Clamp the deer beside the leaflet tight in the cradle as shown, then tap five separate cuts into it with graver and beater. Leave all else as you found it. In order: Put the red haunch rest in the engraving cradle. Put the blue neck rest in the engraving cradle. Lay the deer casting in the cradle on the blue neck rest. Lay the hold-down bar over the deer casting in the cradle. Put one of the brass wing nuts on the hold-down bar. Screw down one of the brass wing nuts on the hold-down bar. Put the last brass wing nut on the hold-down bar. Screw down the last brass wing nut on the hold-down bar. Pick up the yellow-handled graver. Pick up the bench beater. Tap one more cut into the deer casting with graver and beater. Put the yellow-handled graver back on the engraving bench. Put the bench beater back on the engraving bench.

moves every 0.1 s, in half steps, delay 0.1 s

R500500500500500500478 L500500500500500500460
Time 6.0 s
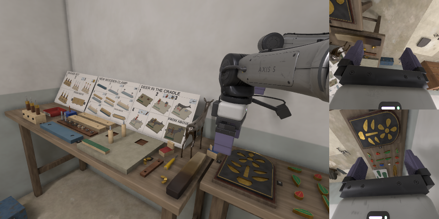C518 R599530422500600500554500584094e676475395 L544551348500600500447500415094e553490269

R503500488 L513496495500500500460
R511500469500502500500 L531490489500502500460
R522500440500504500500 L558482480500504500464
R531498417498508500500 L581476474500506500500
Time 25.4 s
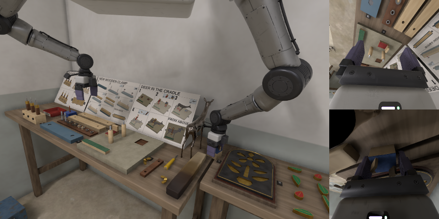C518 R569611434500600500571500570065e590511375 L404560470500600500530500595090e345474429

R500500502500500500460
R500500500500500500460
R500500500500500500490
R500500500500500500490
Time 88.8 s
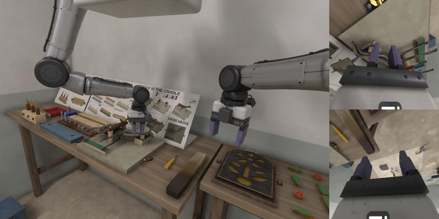C518 R551558368500600500572500431070e580488296 L477590430497600494412495453025e407520401

L546538430510428499500
L540532442508450499500
L528522461504470498500
L514512481502484498500
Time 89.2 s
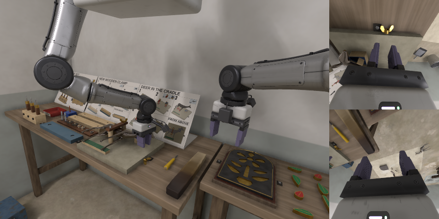C518 R551558368500600500572500431070e580488296 L485598417499600499442499419025e419519385

L507506491
L502502496
L502500498502500500500
hold
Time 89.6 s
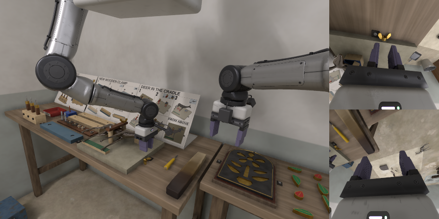C518 R551558368500600500572500431070e580488296 L486599416500600500446500416025e420518383

hold
hold
hold
L506520497e505506511
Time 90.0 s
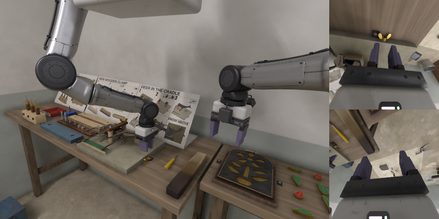C518 R551558368500600500572500431070e580488296 L487599415500600500446500416025e420518383

L513540491e516510516
L515546490
L513542491498498498500
L509534495
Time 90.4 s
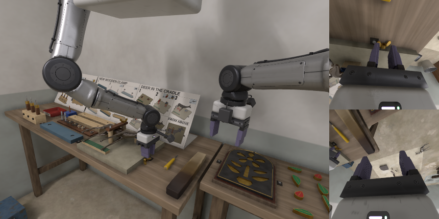C518 R551558368500600500572500431070e580488296 L489607413500600500446500416025e424520386

L502524500500500500500
L502516500
L500514500
L495510491
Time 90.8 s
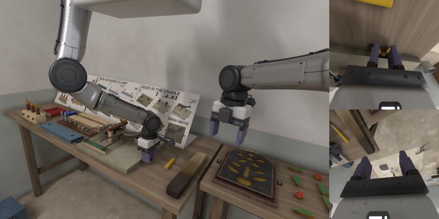C518 R551558368500600500572500431070e580488296 L490612413500600500446500416025e426521387

L488504483
L484500476
L486500476
L486500478
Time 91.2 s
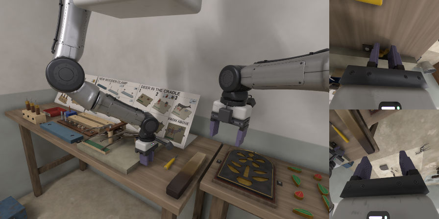C518 R551558368500600500572500431070e580488296 L487612410500600500446500416025e424520385

L488500479500500500529
L491500487
L500500498
L510500503
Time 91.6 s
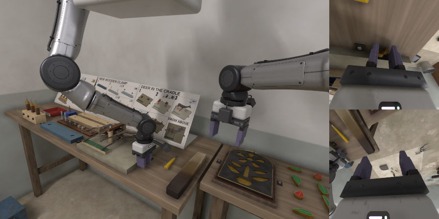C518 R551558368500600500572500431070e580488296 L486612407500600500446500416036e423519383

L516498502
L512498499
hold
hold
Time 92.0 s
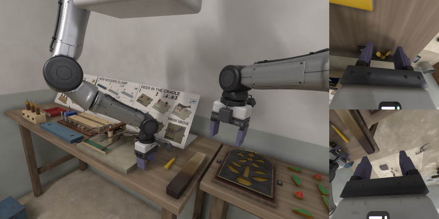C518 R551558368500600500572500431070e580488296 L488612407500600500446500416054e425519383

L502506500e501504510
L504512500
L504514500
L504512498
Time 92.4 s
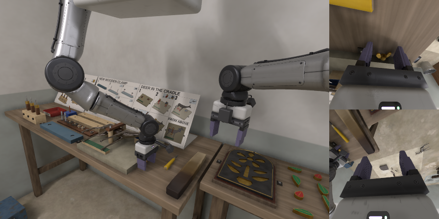C518 R551558368500600500572500431070e580488296 L488614407500600500446500416054e426520384

L502508498
hold
hold
L500500500500500500460
L500500500500500500460
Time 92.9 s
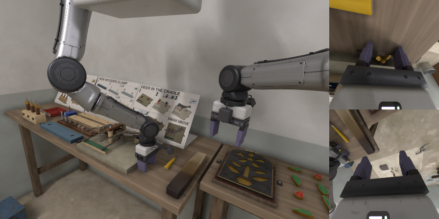C518 R551558368500600500572500431070e580488296 L489615407500600500446500416054e427520385

L500500500500500500460
hold
L500500500500500500460
L500500500500500500460
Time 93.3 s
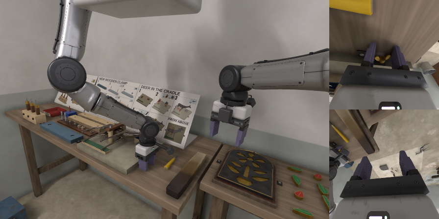C518 R551558368500600500572500431070e580488296 L489615407500600500446500416040e427520385

hold
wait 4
L504478498
L506458497
L502446498495498493500
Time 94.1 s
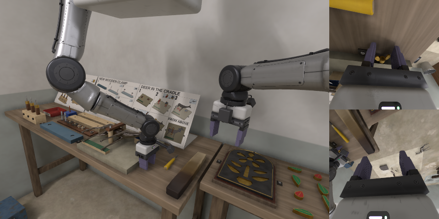C518 R551558368500600500572500431070e580488296 L489609406501600500446500416039e425519383

L493446507489496487500
L469444527480492476500e425488510
L447440543474488463500e394486529
L432442555469484452500e375480545
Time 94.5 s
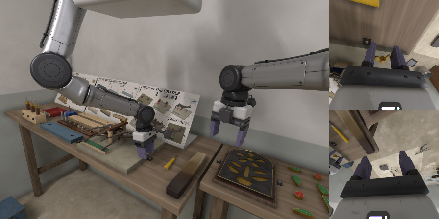C518 R551558368500600500572500431070e580488296 L484599411517598488451498413039e411516384

L432446557470480446500e373472555
L440454554472476445500
L445460548473474447500
L449464547477472447500e429464525
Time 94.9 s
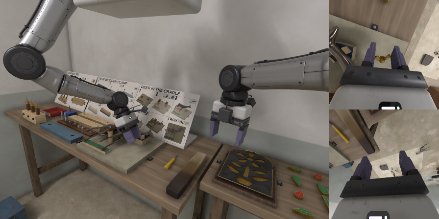C518 R551558368500600500572500431070e580488296 L471589421554580475464495407039e387510395

L449466549482468446500e466470482
L451470545488464444500e492480461
L449472545492462443500e506488458
L447472547496462443500e520498460
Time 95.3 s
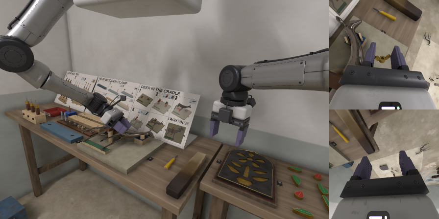C518 R551558368500600500572500431070e580488296 L461582431585550485485495401039e383505390

L445470548502460444500
L441472546506460446500
L435474543509462449500
L442480536508470461500
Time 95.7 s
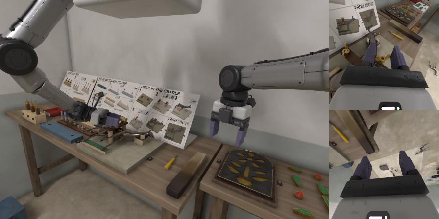C518 R551558368500600500572500431070e580488296 L448576440598514511511499401039e390507384

L457486526507478475500
L474492513503488486500
L487496507503494492500
L496500504
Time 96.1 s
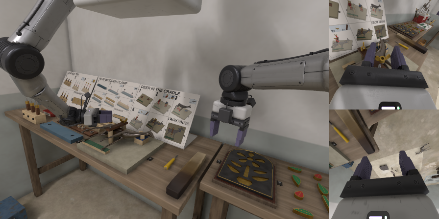C518 R551558368500600500572500431070e580488296 L442574444598501522522501402039e393509384

L500500502
hold
hold
hold
L500512502498500498500
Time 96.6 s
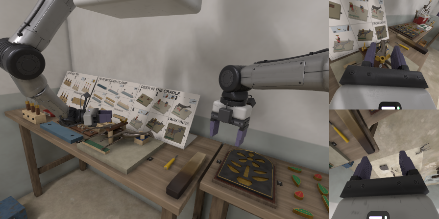C518 R551558368500600500572500431070e580488296 L442574444598500522522501402039e393509384

L498520502496500496500
L500522502496500498500
L500518500
L500516498
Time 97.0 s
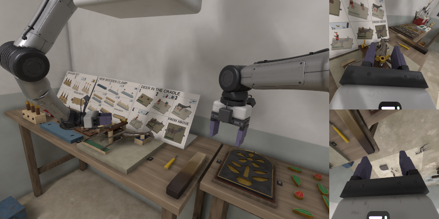C518 R551558368500600500572500431070e580488296 L441578445598499522522498402039e395511387

L500514500
L500510500
hold
hold
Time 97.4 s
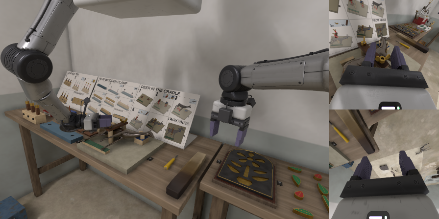C518 R551558368500600500572500431070e580488296 L441579444598498522522499402039e396512389

L500502500500500500513
hold
hold
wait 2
L500500500
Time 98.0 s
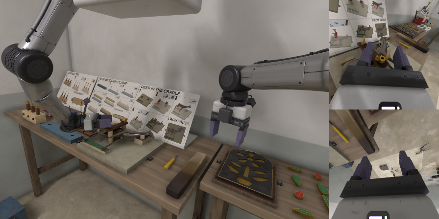C518 R551558368500600500572500431070e580488296 L441580444598499522522498402052e396512389

L498498500
L488484497
L478470496500502502470
L479466494499508510500
L488470495496516522500
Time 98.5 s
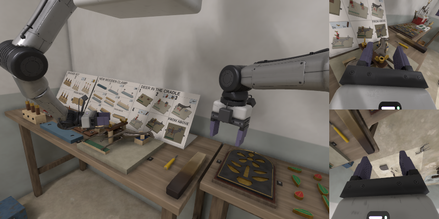C518 R551558368500600500572500431070e580488296 L438575444598502520520499402052e391508386

L500478496496528534500
L508486497497538544500
L510492499501542550500
L508496497504540553500
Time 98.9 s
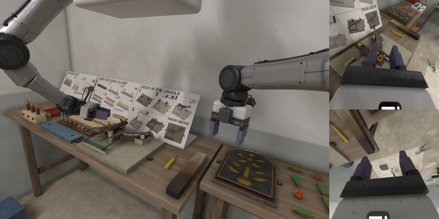C518 R551558368500600500572500431070e580488296 L440571443593536492492499400022e377500390

L507498495509540551500
L505500494513542552500
L504500498517542550500
L502500498519542548500
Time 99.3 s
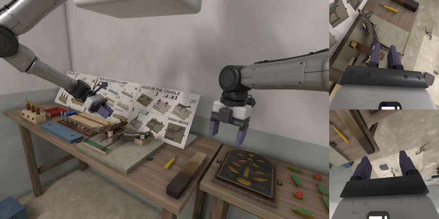C518 R551558368500600500572500431070e580488296 L441571442568568473462501407022e365493404

L502502496523542549500e486494555
L500504498527542549500
L500502500531542546500
L500502502536542544500
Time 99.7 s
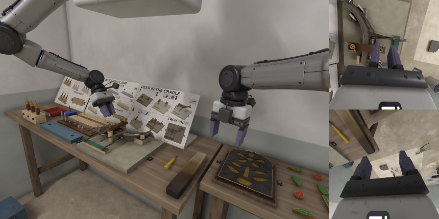C518 R551558368500600500572500431070e580488296 L441572441537589472439501421022e364493413

L500502500540544542500
L502502498540542538500
L502500498535534530500
L502500496526526521500
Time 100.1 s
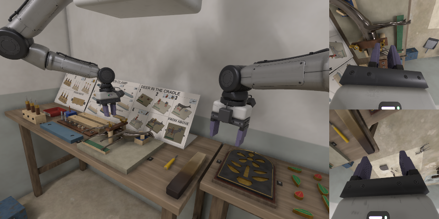C518 R551558368500600500572500431070e580488296 L441572441506600493419501442022e368498414

L500500498515516512500
L500500500508508505500
L500502500
hold
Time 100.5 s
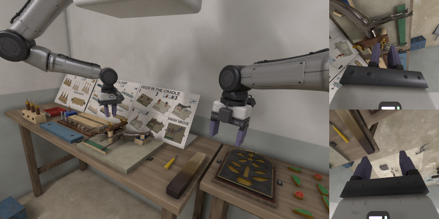C518 R551558368500600500572500431070e580488296 L441572441500600500414500448022e369499413

hold
hold
hold
L495514506500498500500
L493532513
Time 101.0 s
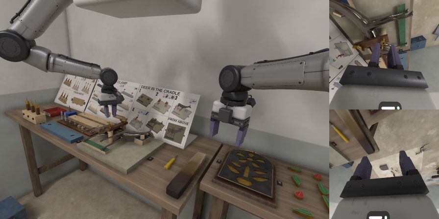C518 R551558368500600500572500431070e580488296 L441573441500600500415500448022e369499413

L492544515500498500500
L495546513500498500500
L497542506
L500534502
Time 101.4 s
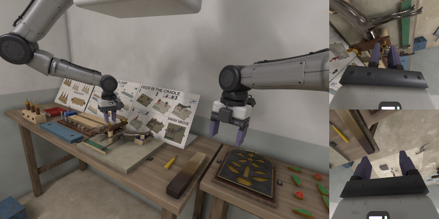C518 R551558368500600500572500431070e580488296 L440582444500600500415500447022e372502413

L500518500
hold
hold
L500500500500500500478
hold
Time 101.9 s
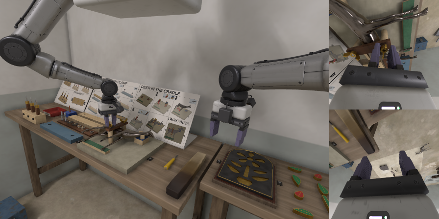C518 R551558368500600500572500431070e580488296 L440585444500600500415500447022e373503413

hold
hold
hold
L500500500
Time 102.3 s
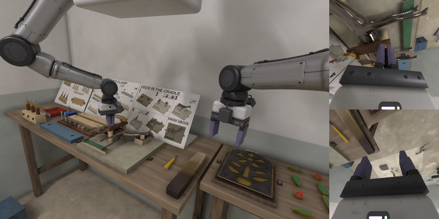C518 R551558368500600500572500431070e580488296 L440585444500600500415500447004e373503413

hold
hold
L500500500500536500500
L500500500500574500500e482486571
L500500500500592500500
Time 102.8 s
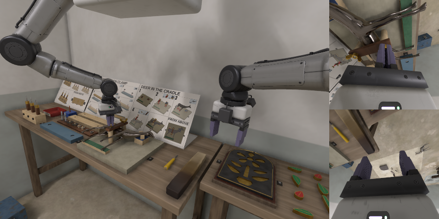C518 R551558368500600500572500431070e580488296 L440585444500600500405500470003e371501420

L500500500500592500500
L502500500500592500500
L502500500500592500500
L502500500500592500500
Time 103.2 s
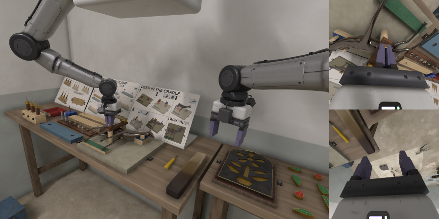C518 R551558368500600500572500431070e580488296 L440585444500600500407500536003e370498435

L502500500500592500500
L502500500500592498500
L504500500500586498500
L504500498500556500500
